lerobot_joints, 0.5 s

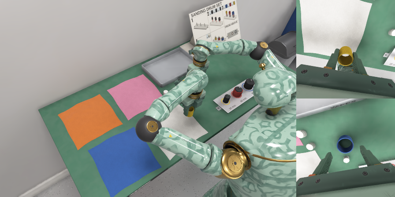R joints 127 15 -94 79 -112 115 -154, 590 -46 88, -1 0 -100, 0 -100 0, 78. L joints 137 42 -90 123 155 -115 120, 432 147 121, -1 0 -100, 0 -100 0, 36. Torso joints 131. Base. Camera 27 675 958, 53 -38 -76, -58 -82 0
{"right_j1.pos": 126.5, "right_j2.pos": 14.7, "right_j3.pos": -93.7, "right_j4.pos": 78.9, "right_j5.pos": -112.1, "right_j6.pos": 114.6, "right_j7.pos": -153.6, "right_grip.pos": 71, "left_j1.pos": 137.0, "left_j2.pos": 41.6, "left_j3.pos": -90.4, "left_j4.pos": 123.2, "left_j5.pos": 154.7, "left_j6.pos": -114.5, "left_j7.pos": 120.3, "left_grip.pos": 33, "t1.pos": 130.6, "forward.pos": 0.0, "left.pos": 0.0, "turn_left.pos": 0.0}

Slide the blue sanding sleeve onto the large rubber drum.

{"right_j1.pos": 125.3, "right_j2.pos": 14.4, "right_j3.pos": -93.9, "right_j4.pos": 78.8, "right_j5.pos": -112.6, "right_j6.pos": 113.2, "right_j7.pos": -152.9, "right_grip.pos": 71, "left_j1.pos": 137.0, "left_j2.pos": 41.6, "left_j3.pos": -90.4, "left_j4.pos": 123.1, "left_j5.pos": 154.6, "left_j6.pos": -114.5, "left_j7.pos": 120.3, "left_grip.pos": 29, "t1.pos": 130.7, "forward.pos": 0.0, "left.pos": -0.1, "turn_left.pos": 0.0}
